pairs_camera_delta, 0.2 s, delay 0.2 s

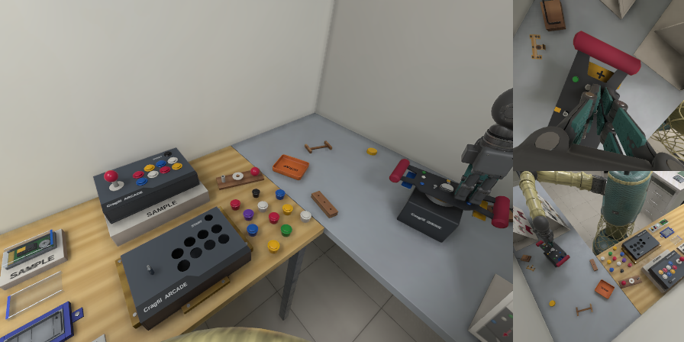R 545 59 581, 10 80 60, -56 54 -63, 7. Base. Camera 575, 0 -76 -65

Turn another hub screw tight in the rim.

position x=-12 y=+5 z=-7 rotation rx=+0.1 ry=+35.3 rz=+30.2 grip=-3 | base forward=+0 left=+0 turn_left=+0.0
